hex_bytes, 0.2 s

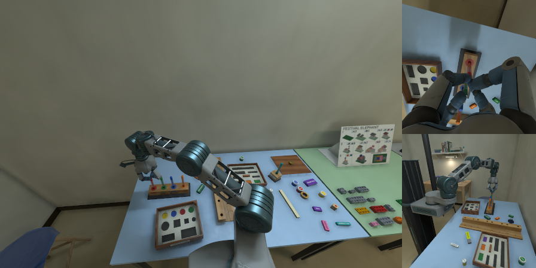R -282 643 444, -1 100 0, 47 0 88, 0, tips 0 -8 157, 21 0 124, 0 9 157, -21 0 125. Base. Camera 1570, 0 61 79, 100 0 0

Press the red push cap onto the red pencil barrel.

8277EB7FF800800800FFF8008008008008008008007E17EF800800800800800800
